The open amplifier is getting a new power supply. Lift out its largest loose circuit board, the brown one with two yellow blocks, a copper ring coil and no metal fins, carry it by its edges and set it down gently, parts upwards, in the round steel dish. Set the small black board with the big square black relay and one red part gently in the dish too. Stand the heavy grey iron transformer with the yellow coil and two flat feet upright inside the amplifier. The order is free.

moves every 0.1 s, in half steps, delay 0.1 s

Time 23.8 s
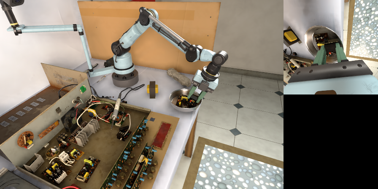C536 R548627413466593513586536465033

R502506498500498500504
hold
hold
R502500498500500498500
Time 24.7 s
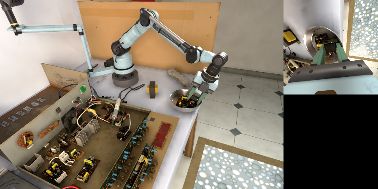C536 R548628413467593513587536465037

R509464496
R502448502499498496500
R488440512499494494535
R459454528498490488500
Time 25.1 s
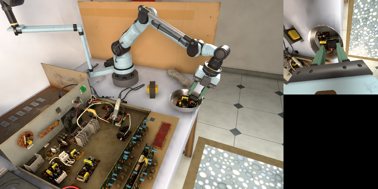C536 R549620413468594513588534466037

R433478543495486485500
R420492550495484483500
R418496552497484482500
R418498552497484482500
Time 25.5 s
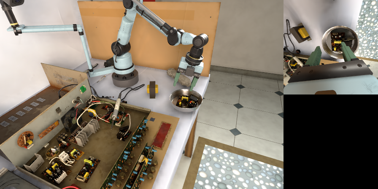C536 R535615422479597507594522475072

R418498550497484482500
R418498552497484482500
R418498552497484484500
R424500549497486484500
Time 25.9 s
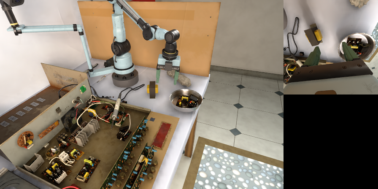C536 R517614433492600502599508486072

R433504543497488486500
R449508532499492492500
R469510520
R483508509
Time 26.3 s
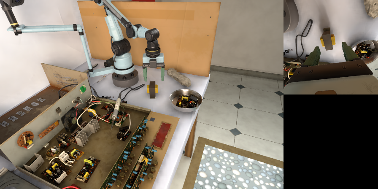C536 R504616441500600500600500494072

R494506503
hold
hold
hold
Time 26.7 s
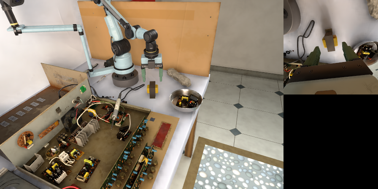C536 R503617442500600500600500494072

R498518500
R498538500
R498552500
R500556500
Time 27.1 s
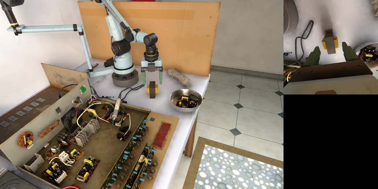C536 R503622442500600500600500494072

R500544500
R500528500
R500514500
hold
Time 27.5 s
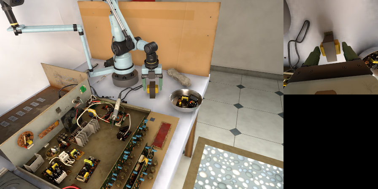C536 R503631442500600500600500494072

hold
R500500500500502500460
R500500500500502500460
R500500500500500500460
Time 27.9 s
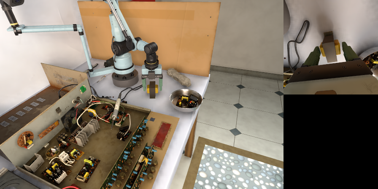C536 R503631442500600500600500493072

hold
R500502500500500500460
R500500500500500500490
R500500500500500500490
R500500500500500500490
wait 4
R500484500
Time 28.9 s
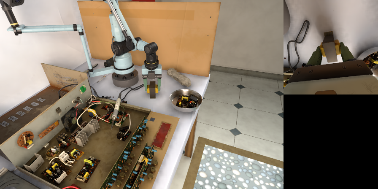C536 R503631442500600500600500493058

R500464500
R500444500
R500430500
R500440500
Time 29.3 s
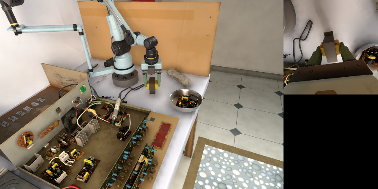C536 R503622442500600500600500493058

R500458500
R502478500
hold
hold
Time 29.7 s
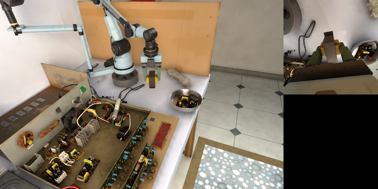C536 R503615442500600500600500493058

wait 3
R494482489500502500500
R485466476500504500500
R475454456500506500500
R464450438500508500500
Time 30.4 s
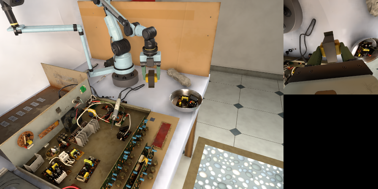C536 R501612440500600500600500492058

R455460423500508500500
R451478416498508500500
R448488408498510500500
R446494408500510502500
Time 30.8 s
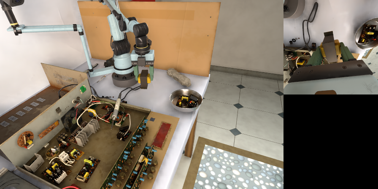C536 R492605424500600500599500486058

R446498408500510502500
R448498408498510500500
R448496410498510500500
R446496408498510500500
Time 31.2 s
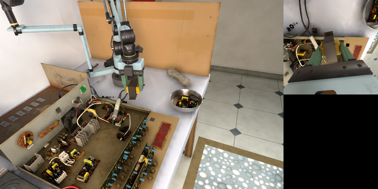C536 R481604405500600500598500478058

R446496407500510500500
R448498408500508500500
R448498406498508502500
R448498408498510502500
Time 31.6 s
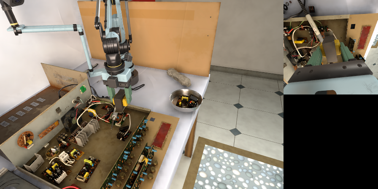C536 R469604385501600501596500471058

R448500410500510500500
R451508412500510500500
R460530426
R469550445498504500500
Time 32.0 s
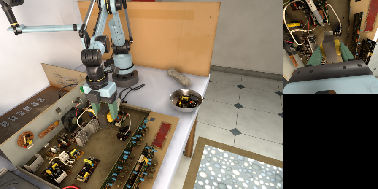C536 R458605366500600501593500465058

R481550467
R493536487
R502518498
R502506500
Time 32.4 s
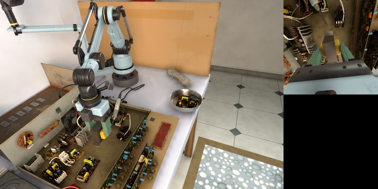C536 R453616358500600500593500463058

hold
hold
hold
R500510500
R500528500
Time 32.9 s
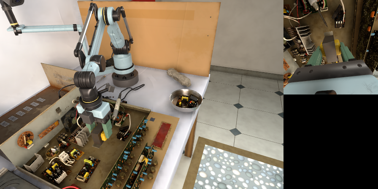C536 R453617358500600500593500463058

R500538500
R500538500
R500530500
R500518500
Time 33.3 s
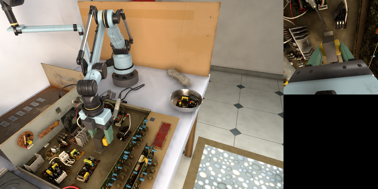C536 R453625358500600500593500463058

R500508500
R500504500
hold
hold
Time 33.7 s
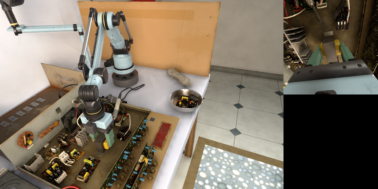C536 R453629358500600500593500463058

R500502500500500500510
hold
hold
hold
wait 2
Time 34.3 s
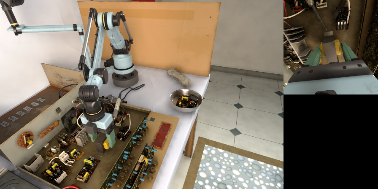C536 R453629358500600500593500463068

R500496500
R500482500
R500464500
R500440500
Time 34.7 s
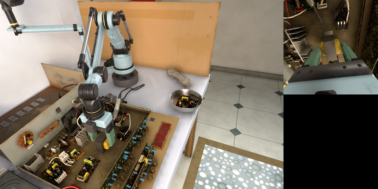C536 R453627358500600500593500463068

R500422500
R500416500
R500422500
R500442500
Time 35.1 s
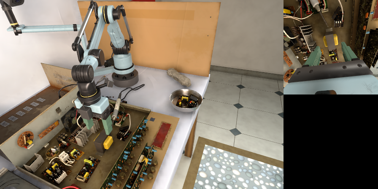C536 R453608358500600500593500463068

R500462500
R500482500
hold
hold
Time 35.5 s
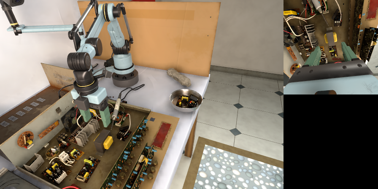C536 R453603358500600500593500463068

R500500500
hold
hold
hold
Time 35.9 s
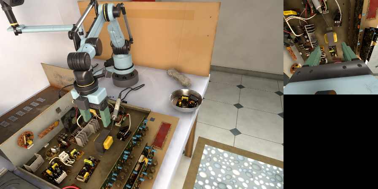C536 R453603358500600500593500463068

hold
hold
hold
hold
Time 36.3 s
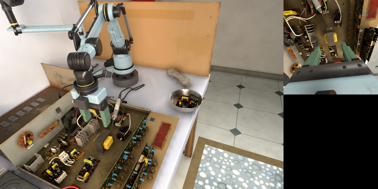C536 R453603358500600500593500463068

done
